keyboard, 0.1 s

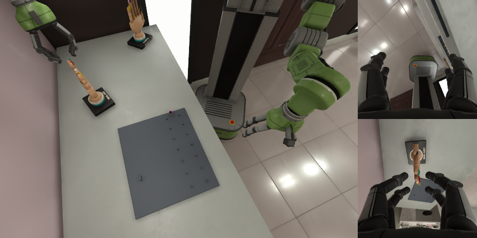R -397 378 465, 18 96 -21, 78 -1 63, 35, tips 18 -26 146, 18 25 147, -18 25 147, -18 -25 146. L 306 537 232, 0 100 0, -97 0 24, 126, tips 18 74 147, 18 -74 147, -18 -74 147, -18 74 147. Base. Camera 638, -1 87 48, 100 1 0

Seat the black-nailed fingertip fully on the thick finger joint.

R> a3 f6 w2 i1 z5
